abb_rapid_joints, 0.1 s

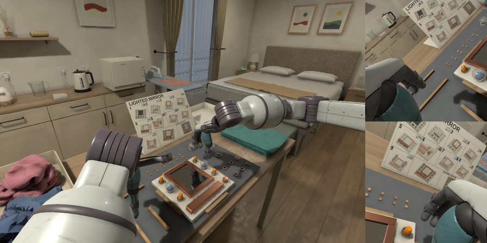R joints 92 42 -77 116 38 -95 86, 706 -113 118, 1 -1 -100, 95 -31 1, 51, tips 21 22 153, 34 94 155, 9 94 154. L joints 61 61 -32 123 58 -77 27, 648 278 172, 0 0 -100, -94 34 0, 119, tips 21 12 152, 30 -128 154, 6 -128 154. Torso joints 477. Base. Camera 259 440 599, 65 -62 -44, -68 -73 2
T_ROB_R: MoveAbsJ [92.4,41.8,-76.9,116.3,37.7,-94.6,86.3], vmax, fine, tool0;
T_ROB_R: g_MoveTo 51.4;
T_ROB_R: Set_thumb [21.2,21.8,152.7];
T_ROB_R: Set_index [34.0,93.6,154.5];
T_ROB_R: Set_middle [8.8,93.6,154.1];
T_ROB_L: MoveAbsJ [60.9,61.0,-31.7,123.2,58.5,-76.6,26.7], vmax, fine, tool0;
T_ROB_L: g_MoveTo 119.0;
T_ROB_L: Set_thumb [21.4,12.0,152.3];
T_ROB_L: Set_index [29.7,-127.7,154.2];
T_ROB_L: Set_middle [5.9,-128.4,154.5];
Set_torso [476.8];
Set_base [0.0,0.0,0.0];

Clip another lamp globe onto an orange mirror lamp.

T_ROB_R: MoveAbsJ [93.1,46.3,-77.3,109.9,42.6,-75.2,65.4], vmax, fine, tool0;
T_ROB_R: g_MoveTo 50.3;
T_ROB_R: Set_thumb [21.2,22.9,152.7];
T_ROB_R: Set_index [33.9,93.2,154.5];
T_ROB_R: Set_middle [8.8,93.2,154.0];
T_ROB_L: MoveAbsJ [61.0,61.0,-31.7,123.2,58.5,-76.7,26.6], vmax, fine, tool0;
T_ROB_L: g_MoveTo 118.8;
T_ROB_L: Set_thumb [22.0,11.6,152.3];
T_ROB_L: Set_index [29.7,-127.7,154.0];
Set_torso [475.9];
